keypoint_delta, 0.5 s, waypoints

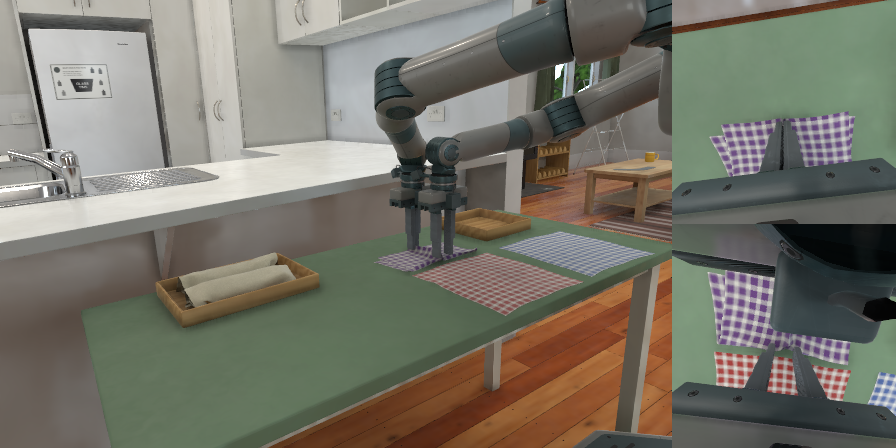R 260 384 1139, 0 100 0, 84 0 55, 32. L 198 392 1235, 0 100 0, 84 0 55, 2. Base. Camera 413, -1 25 97, 100 5 0

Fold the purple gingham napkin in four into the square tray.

R509493486496499497504499502 L509501487496499497504499502 B500500500
